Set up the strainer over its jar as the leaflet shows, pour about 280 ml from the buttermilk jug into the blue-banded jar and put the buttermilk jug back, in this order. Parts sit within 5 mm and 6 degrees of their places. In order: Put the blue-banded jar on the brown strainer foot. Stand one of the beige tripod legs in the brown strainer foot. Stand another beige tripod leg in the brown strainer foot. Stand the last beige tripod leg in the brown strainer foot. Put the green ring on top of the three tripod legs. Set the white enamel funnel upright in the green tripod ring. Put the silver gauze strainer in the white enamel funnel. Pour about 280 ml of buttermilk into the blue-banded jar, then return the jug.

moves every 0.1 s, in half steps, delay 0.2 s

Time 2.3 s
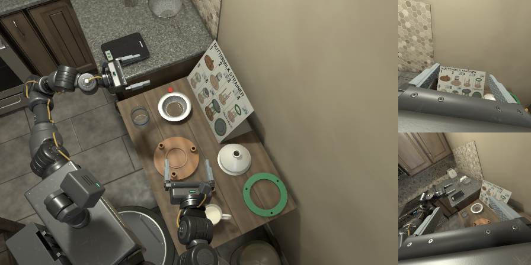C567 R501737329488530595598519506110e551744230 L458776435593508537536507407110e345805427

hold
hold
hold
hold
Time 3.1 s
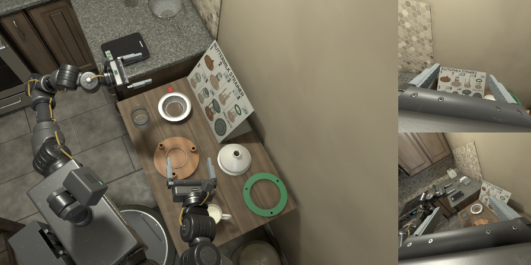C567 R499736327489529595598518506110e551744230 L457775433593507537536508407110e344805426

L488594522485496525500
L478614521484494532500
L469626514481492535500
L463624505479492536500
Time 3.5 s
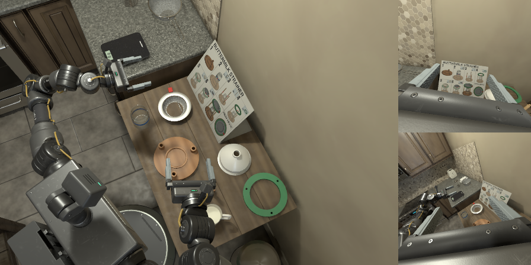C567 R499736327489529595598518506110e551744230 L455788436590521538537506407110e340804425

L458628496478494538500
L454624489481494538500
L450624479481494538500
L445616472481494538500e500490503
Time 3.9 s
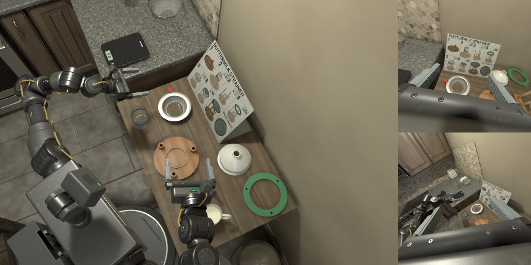C567 R499736327489529595598518506110e551744230 L447813436580547537541502409110e335802423

L444614468479494536500e503480503
L444614465479492536500e507480507
L451614466479492536500e518490513
L458612471481494535500e532504513
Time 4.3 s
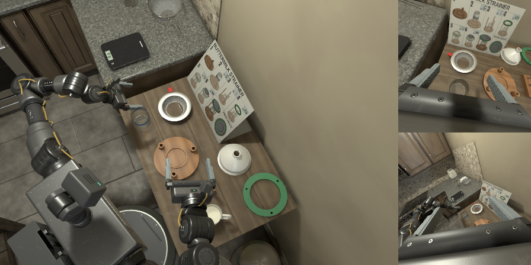C567 R499736327489529595598518506110e551744230 L437836431564570532544501410110e335799424

L478592483484496529500e541514516
L490570493488498522500e538516513
L501536499494498511500e528510509
hold
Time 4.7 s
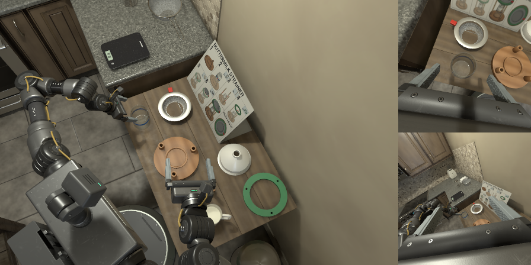C567 R499736327489529595598518506110e551744230 L430857426546585525548500412110e342801426

hold
L499498499
R500500500
L503508503
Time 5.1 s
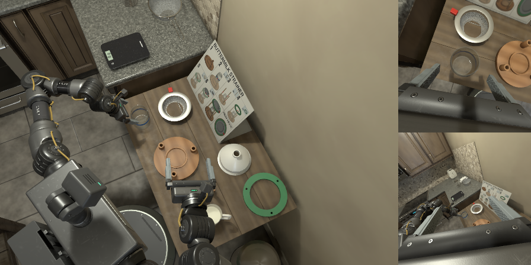C567 R499736327489529595598518506110e551744230 L430860426543587524548500412110e343801427

L511524509499500501500e510504502
L520540512e514512503
L527552516
L527558516
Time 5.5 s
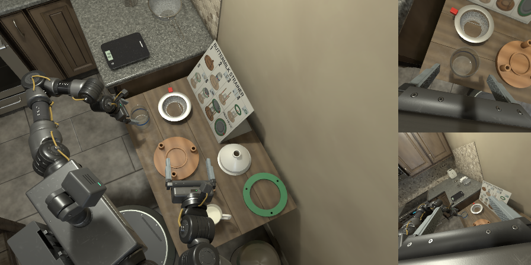C567 R499736327489529595598518506110e551744230 L431863427542588523548500412110e345802427

L527556516
L522548512
L515534507
L511522506
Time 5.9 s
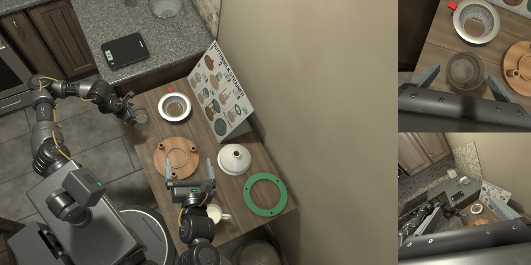C567 R499736327489529595598518506110e551744230 L437874430542588523548500412110e348809427

L508516503
L506510503
hold
hold
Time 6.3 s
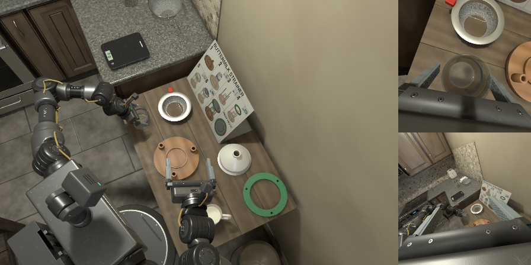C567 R499736327489529595598518506110e551744230 L439879431542588523548500412110e349812426

hold
L500500500500500500460
L500500500500500500460
L500500500500500500460
L501500499500500500460
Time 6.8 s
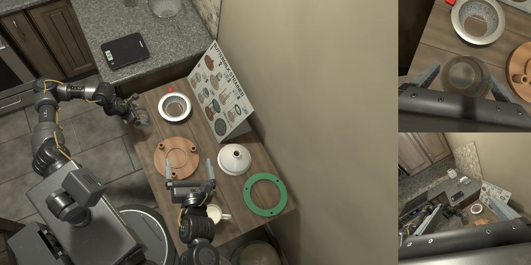C567 R499736327489529595598518506110e551744230 L439879431542588523548500412108e349812426

L500500500500500500460
L500500500500500500490
L500500500500500500490
L500500500500500500490
hold
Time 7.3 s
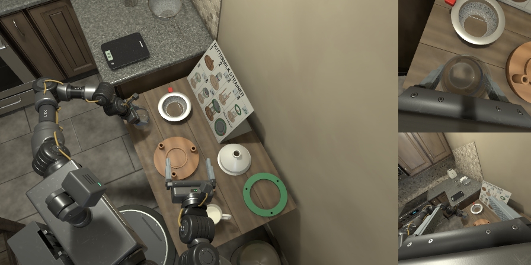C567 R499736327489529595598518506110e551744230 L439879431542588523548500412088e349812426

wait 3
L500478500
L503456497
L516434485500502500500
L530428465500504500500e555472522
L552436444500506500500e581468530
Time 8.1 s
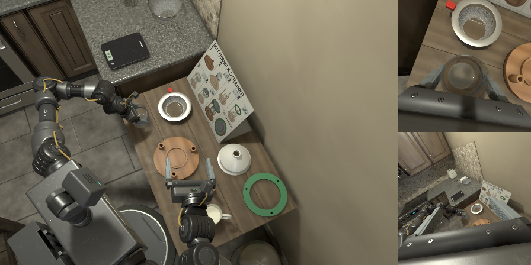C567 R499736327489529595598518506110e551744230 L439874431542588523548500412088e350810427

L565454429501506501500e607462533
L574470418500508500500e627460525
L575480419500506500500e634452518
L575488417500506500500e638446511
